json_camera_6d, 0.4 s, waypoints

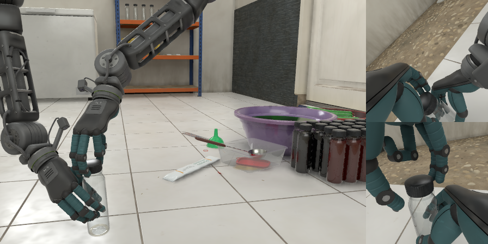R -188 179 682, 64 66 40, 32 25 -91, 35, tips 15 20 124, 20 69 125, 3 71 125, -13 66 121. L -194 90 658, 1 98 20, 20 -20 96, 54, tips 14 -13 124, 23 -82 125, 6 -82 126, -10 -40 61. Base. Camera 380, 0 -98 -19
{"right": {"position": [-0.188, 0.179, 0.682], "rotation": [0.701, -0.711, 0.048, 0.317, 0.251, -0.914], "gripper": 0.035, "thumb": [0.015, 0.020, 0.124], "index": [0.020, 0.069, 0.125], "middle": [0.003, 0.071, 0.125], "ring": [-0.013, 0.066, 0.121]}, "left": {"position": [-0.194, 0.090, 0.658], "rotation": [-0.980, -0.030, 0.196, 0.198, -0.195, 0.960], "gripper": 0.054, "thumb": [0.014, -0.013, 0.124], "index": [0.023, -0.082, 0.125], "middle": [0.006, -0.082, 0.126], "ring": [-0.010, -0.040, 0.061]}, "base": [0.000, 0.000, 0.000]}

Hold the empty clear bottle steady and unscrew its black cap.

{"right": {"position": [-0.186, 0.179, 0.683], "rotation": [0.700, -0.713, 0.048, 0.318, 0.251, -0.914], "gripper": 0.020, "thumb": [0.016, 0.059, 0.110], "index": [0.020, 0.050, 0.119], "middle": [0.004, 0.059, 0.120], "ring": [-0.012, 0.060, 0.119]}, "left": {"position": [-0.194, 0.089, 0.655], "rotation": [-0.428, -0.171, 0.887, 0.904, -0.084, 0.420], "gripper": 0.053, "thumb": [0.015, -0.013, 0.125], "index": [0.024, -0.081, 0.125], "middle": [0.007, -0.081, 0.126], "ring": [-0.010, -0.040, 0.065]}, "base": [0.000, 0.000, 0.000]}
